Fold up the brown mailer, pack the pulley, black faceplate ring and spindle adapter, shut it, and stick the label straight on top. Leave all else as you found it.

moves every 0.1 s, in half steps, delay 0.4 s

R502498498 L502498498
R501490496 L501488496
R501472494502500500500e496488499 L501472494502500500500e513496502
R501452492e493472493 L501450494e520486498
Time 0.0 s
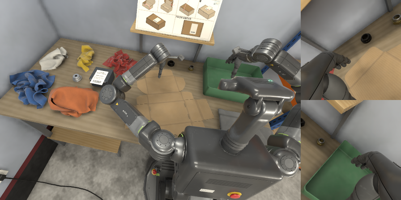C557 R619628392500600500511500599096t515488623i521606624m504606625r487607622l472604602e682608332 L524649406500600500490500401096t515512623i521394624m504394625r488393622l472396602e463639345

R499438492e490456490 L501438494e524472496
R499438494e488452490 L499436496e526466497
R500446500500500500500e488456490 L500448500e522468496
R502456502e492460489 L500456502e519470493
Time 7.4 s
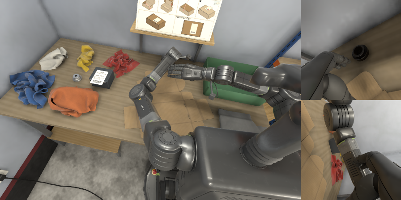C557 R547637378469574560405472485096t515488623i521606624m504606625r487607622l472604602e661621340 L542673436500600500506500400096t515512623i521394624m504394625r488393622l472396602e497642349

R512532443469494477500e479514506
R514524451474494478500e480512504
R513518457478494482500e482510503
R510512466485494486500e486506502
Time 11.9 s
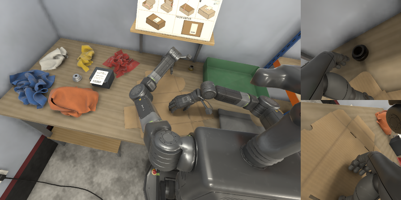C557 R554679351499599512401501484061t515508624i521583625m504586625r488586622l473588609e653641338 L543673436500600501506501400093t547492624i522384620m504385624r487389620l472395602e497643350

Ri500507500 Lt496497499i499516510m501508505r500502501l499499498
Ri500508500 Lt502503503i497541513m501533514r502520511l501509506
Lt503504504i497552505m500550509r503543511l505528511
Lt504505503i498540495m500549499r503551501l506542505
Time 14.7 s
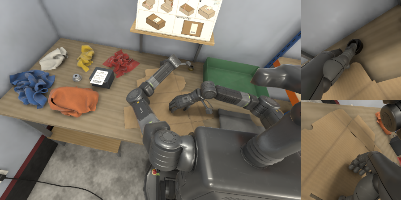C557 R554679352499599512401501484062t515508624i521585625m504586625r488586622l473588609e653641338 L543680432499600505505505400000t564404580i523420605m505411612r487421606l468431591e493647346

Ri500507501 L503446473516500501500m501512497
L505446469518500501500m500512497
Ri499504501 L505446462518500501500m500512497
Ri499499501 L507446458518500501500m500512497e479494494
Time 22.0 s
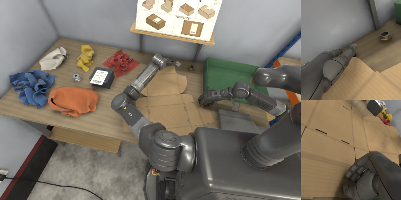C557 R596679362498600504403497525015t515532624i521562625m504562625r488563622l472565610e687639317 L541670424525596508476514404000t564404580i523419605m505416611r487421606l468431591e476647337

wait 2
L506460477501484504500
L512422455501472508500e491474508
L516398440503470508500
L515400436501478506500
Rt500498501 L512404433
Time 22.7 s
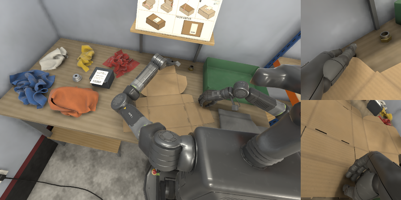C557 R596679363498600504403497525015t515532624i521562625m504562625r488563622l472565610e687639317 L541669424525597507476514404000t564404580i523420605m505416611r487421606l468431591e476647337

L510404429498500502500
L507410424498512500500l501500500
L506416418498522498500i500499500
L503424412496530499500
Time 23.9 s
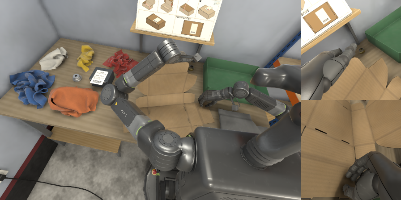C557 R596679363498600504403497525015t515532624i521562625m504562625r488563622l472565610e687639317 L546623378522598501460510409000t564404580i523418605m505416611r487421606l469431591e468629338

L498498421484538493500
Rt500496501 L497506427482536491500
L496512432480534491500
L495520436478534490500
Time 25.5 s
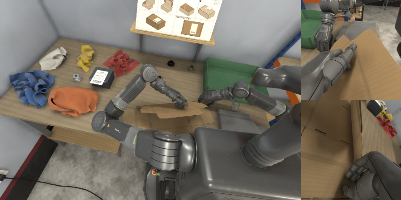C557 R596679362498600504403497525016t515532624i521562625m504562625r488563622l472565610e687639317 L536650334511582444403496475000t564404580i523420605m505416611r487421606l469431591e458650315

L488542524511506504500
L491530518511504504500
L496516509
L499510504m499499502
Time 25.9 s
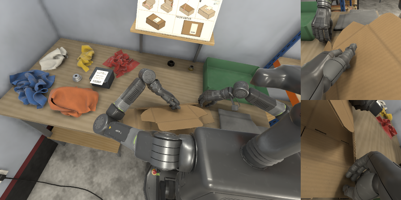C557 R596679362498600505403497525016t515532624i521562625m504562625r488563622l472565610e687639317 L532664342505585448402495482000t564404580i523419605m505416611r487421606l469431591e459654313

L498508502502500502500
hold
L500506498503502504500
L500508498m499498503
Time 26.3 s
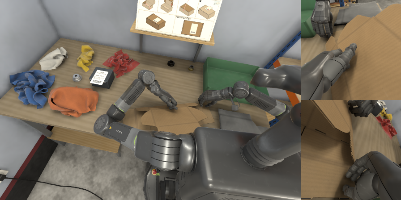C557 R596679362498600505403497525016t515532624i521562625m504562625r488563622l472565610e687639317 L530669345502588453401494485000t564404580i523419605m505417610r487421606l469431591e459655312

L500508498503500504500
L499508496503500504500
Rt501496502 L498504498503500504500m499497503
L486488515494498501500
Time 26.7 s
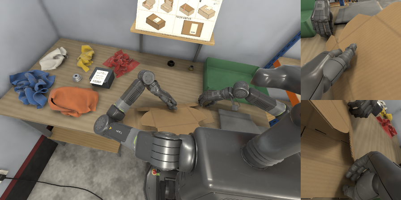C557 R596679362498600505403497525016t515532624i521562625m504562625r488563622l472565610e687639317 L530670346501589454401494485000t564404580i523419605m505417610r487421606l469431591e459655312

L472468536486496499500m499497504e503480526
L463450555487494496500m500498502e498464537
R502506498 L457444567493494497500e493448538
R505486493t500496500 L451452578501494496500e495448538
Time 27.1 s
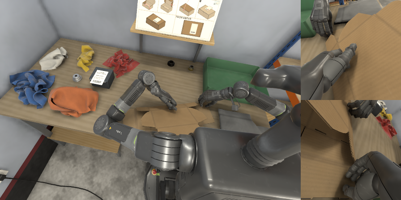C557 R596679362498600505403497525015t515532624i521562625m504562625r488563622l472565610e687639317 L530670346501590456401494485000t564404580i523419605m505417610r487421606l469431591e459655312

R504464487 L441462588505494495500m501502498e496448535
R503444483500498502500t500499499 L427472582507496495500e495454527
R500442478500494502500t500502499 L412474567508496497500e489450516
R494446469501490504500t500503499 L398478541508496499500m500501499e477452496
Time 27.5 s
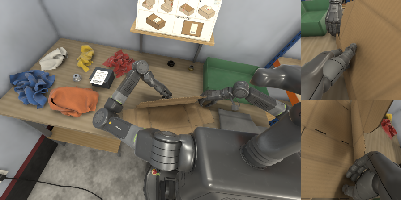C557 R596679362498600504403497525016t515532625i521562625m504562625r488563622l472565610e687639317 L522661357505586450402495482000t564404580i523419605m504414614r487421606l469431591e459649318

R491452461499488508500 L387482518508496501500e470458479
R488460455499488508500 L384488497508496501500
R488464453500486510500 L383488484509496503500e462464460
R485468452498484511500 L386490474511496504500e458458449
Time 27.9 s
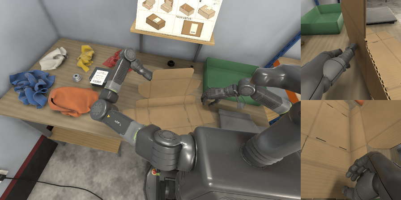C557 R597669359497600504403496523018t515529625i521562625m504562625r488563622l472565610e689636317 L506656373510588454402499479000t564404580i523419605m505416612r487421606l469431591e457639323

R485470450498484511500 L390488465515496505500e456454437
R483470450498486511500 L407484448523494506500
R485474452498486511500 L430482437530494509500
R492482469499490506500 L461486452522496508500
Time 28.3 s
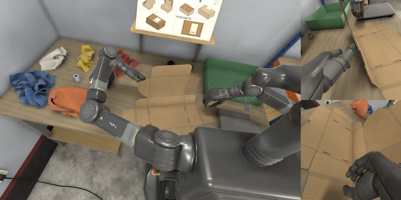C557 R594662352492600504402491515016t515531624i521562625m504562625r488563622l472565610e690633316 L486654373511590458403501476000t564404580i523419605m505416611r487421606l469431591e451632317

R500492488
R502500500
L503500504500500500500
hold
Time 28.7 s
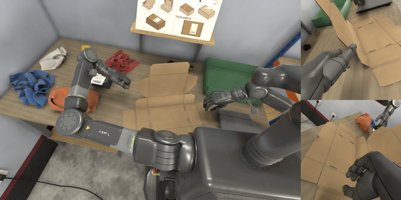C557 R590656341484599501401484504016t515531624i521562625m504562625r488563622l472565610e691633315 L465652363507597475404500472000t564404580i523419605m505416611r487421606l469431591e441620299

hold
hold
hold
L504498497
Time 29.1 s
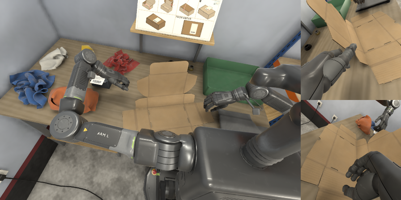C557 R590656341483599501401483503016t515531624i521562625m504562625r488563622l472565610e691633315 L465652363507597477404500472000t564404580i523419605m505416611r487421606l469431591e439616295

hold
hold
hold
B497501502
B487503509
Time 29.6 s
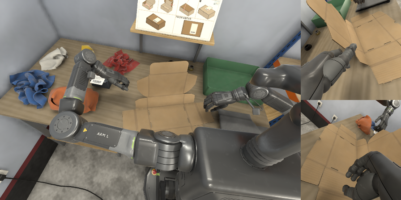C557 R590656341483599501401483503016t515531624i521562625m504562625r488563622l472565610e691633315 L465651362507597477404500472000t564404580i523419605m505416611r487421606l469431591e439616295

L501496496 B473506519
B459509530
B449511537
R499496494 B441513542
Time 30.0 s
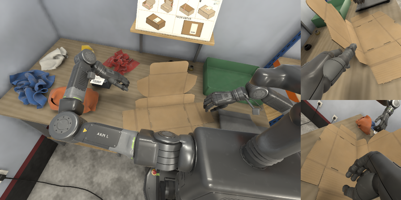C557 R589656340483599501401483503016t515531624i521562625m504562625r488563622l472565610e691633315 L464652362507597477404500471000t564404580i523419605m505416611r487421606l469431591e439616294

B438513544
B438513545
B444511541
B451510536
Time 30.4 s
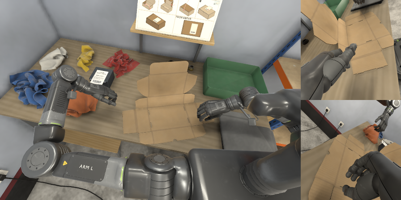C557 R576656323483599500402483494016t515531624i521562625m504562625r488563622l472565610e682633309 L450651333509597478407500463000t564404580i523419605m505416611r487421606l469431591e432615268

B461508528
B474506519
B488503509
hold
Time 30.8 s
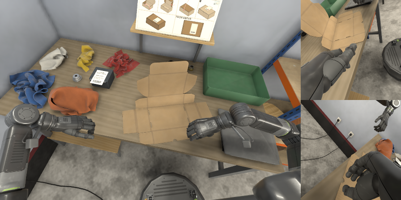C557 R561656299484599498403484482016t515531624i521562625m504562625r488563622l472565610e667633297 L434651293512597479412500452000t564404580i523419605m505416611r487421606l469431591e424616226

hold
hold
hold
hold
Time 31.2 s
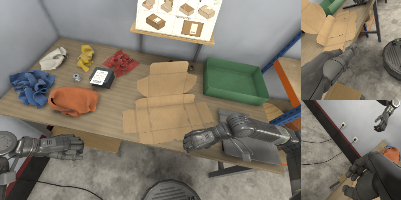C557 R556656289484599497404484477016t515531624i521562625m504562625r488563622l472565610e661633291 L430651277513597480415500447000t564404580i523419605m505416611r487421606l469431591e423616205

hold
hold
hold
Lt502502501i500500501
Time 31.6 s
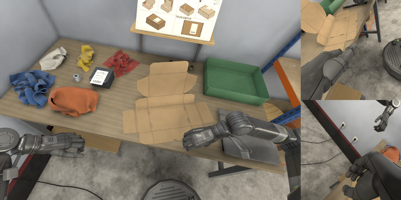C557 R556656290484599497404483477016t515531624i521562625m504562625r488563622l472565610e661633292 L430651278513597479415500448000t564404580i523419605m505416611r487421606l469431591e423616206

Lt510519512i498495510m500509497r500504499l500501500
Lt508550532i496486518m500524488r501517493l501508497
Lt483579542i494478516m501534475r502532478l505520489
Lt448588533i494482508m501531469r503532468l508527479
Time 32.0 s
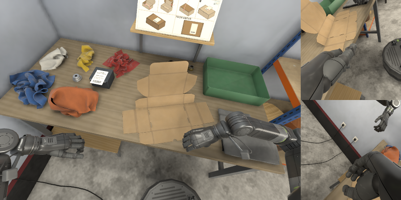C557 R556656290484599497404483477016t515531624i521562625m504562625r488563622l472565610e661633292 L430651278513597479415500448000t564404580i523419605m505416611r487421606l469431591e423616206

Lt445564515m501517477r502521472l507521474
Lt461535501m501506488l506511482
Lt485514497i499500500m500502495r501501493l505502491
Lt494505498r501501495l502500495
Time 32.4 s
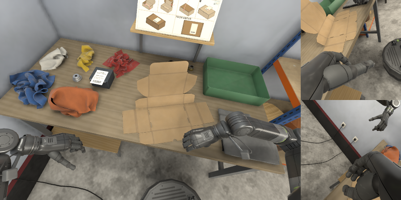C557 R556656290484599497404483477016t515531624i521562625m504562625r488563622l472565610e661633291 L430651278513597479415500448025t566462617i518400624m505445594r488446592l472444585e423616206

R500500512502500500500t500495500i500506500m500506500r500506500l500506500 L521498504502496502500t497493501i500504502
R500502543503502495500t500489500i500511500m500512500r500509500l500511500 L557502514507490503500t498486501i500510501
R498504569507504493500t500484500i500516500m500516500r500515500l500515500 L589506523511484502500t499485501i500511501
R498506580507504493500t500482500i500517500m500517500r500518500l501514500 L607508528513482502500i500512497
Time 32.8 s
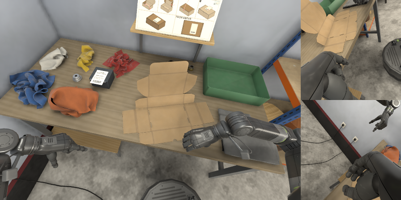C557 R556656290484599497404483477016t515531624i521562625m504562625r488563622l472565610e661633291 L430651278513597479415500448071t517511623i515395624m506456576r490459569l478461563e423616206

R496508580509504492500t500486500i500513500m500513500r500515500l501511500 L609510529514480501500i500513489
R496506580509504492500 L607510530514480501500i500514483
R496506580509502492500l500504499 L605508530514480501500i501510485
R496506580507502493500t500499500l499503499 L607508530513480502500t500497494i500503492
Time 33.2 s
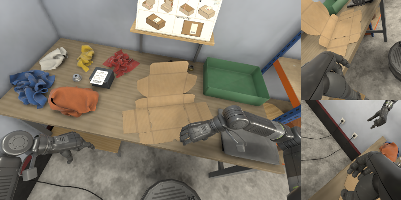C557 R556656297486599499403486478036t515522624i521572625m504572625r488571622l472575610e658633293 L439652281512598484418501443056t515501624i515404625m506457575r491460566l479460560e423612202

R496508580509504492500 L607508530513480504500t501490487i500502498
R496508580509504492500e467484520 L609510529515480503500t501489483i500501500
R495514576509504492500 L607510530513480502500t501491489
R497518574507504493500 L609512529511478502500t500496502i501507498m500500498r500500498l500500499
